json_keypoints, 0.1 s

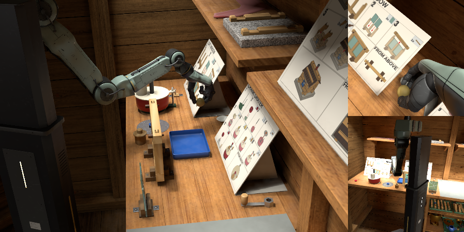R 553 -453 122, 3 2 -100, 58 -81 0, 32, tips 19 28 149, 31 77 150, 8 79 150, -13 51 67. Base. Camera -1229 -937 954, 85 29 -44, 31 -95 -4
{"arm": {"points": [549.0, -455.0, 241.4, 537.6, -431.8, 121.4, 567.5, -473.7, 121.6], "thumb": [19.4, 27.8, 148.8], "index": [31.0, 77.3, 149.9], "middle": [7.7, 79.4, 149.9], "ring": [-13.3, 51.5, 67.0]}, "base": [0.0, 0.0, 0.000]}

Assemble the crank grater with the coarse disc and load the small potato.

{"arm": {"points": [543.5, -404.3, 263.0, 528.0, -382.7, 144.6, 554.9, -407.3, 142.2], "thumb": [20.4, 39.6, 145.8], "index": [30.2, 71.7, 148.8], "middle": [8.3, 73.7, 147.9]}}
